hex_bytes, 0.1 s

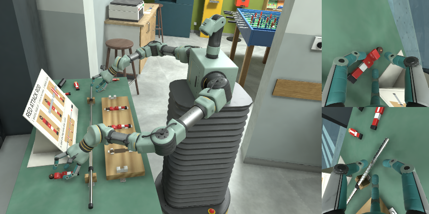R -388 818 1521, -69 71 -15, 69 70 16, 41, tips 0 -29 146, 25 14 147, -25 14 147. L -376 840 791, -66 73 -18, -71 -68 -19, 50, tips 0 33 147, 29 -17 147, -28 -17 147. Base. Camera 1695, 3 53 85, 100 -6 0

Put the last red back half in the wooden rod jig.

800800800800800800B4E8008008008008008008008008007FD7F280D800800800A70800800800800800800800800800800800800
